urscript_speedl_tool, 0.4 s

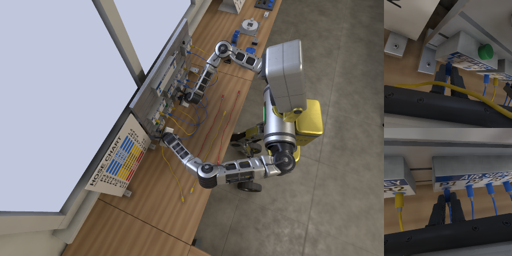R -139 1077 697, -47 74 48, 37 -33 87, 12. L -247 1076 454, -42 72 55, 36 -42 83, 12. Base. Camera 1155, -5 91 41, 100 6 0

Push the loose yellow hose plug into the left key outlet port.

speedl(in_tool([0.007, -0.001, 0.006, 0.00, 0.00, 0.00]), a=5) # right
rq_move(255) # right
speedl(in_tool([0.006, 0.000, 0.005, 0.00, 0.00, 0.00]), a=5) # left
rq_move(254) # left
set_base([0.000, 0.000, 0.000])
